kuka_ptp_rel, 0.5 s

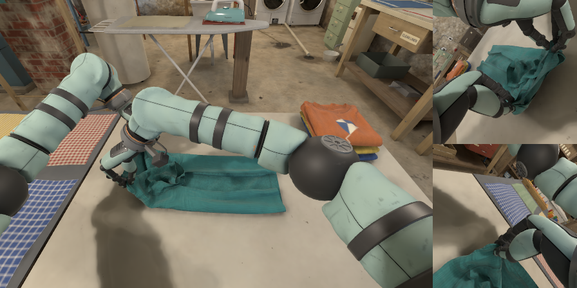R joints 102 10 -66 61 122 -72 -16, 497 209 71, 0 3 -100, -21 98 3, 0, tips 13 31 105, 20 43 106, 6 43 106. L joints 81 41 -32 56 140 -127 -34, 620 191 70, 1 2 -100, 31 95 2, 0, tips 12 -32 105, 18 -43 106, 3 -42 104. Torso joints 141. Base. Head 0 28. Camera 227 2 451, 72 0 -70, 0 -100 0

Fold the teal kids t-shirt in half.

R: PTP_REL {A1 0.49, A2 8.59, A3 -0.06, A4 11.05, A5 1.30, A6 1.62, A7 5.16}
R: GRIP(0.2)
L: PTP_REL {A1 2.39, A2 0.43, A3 -1.16, A4 4.82, A5 -0.80, A6 3.13, A7 7.47}
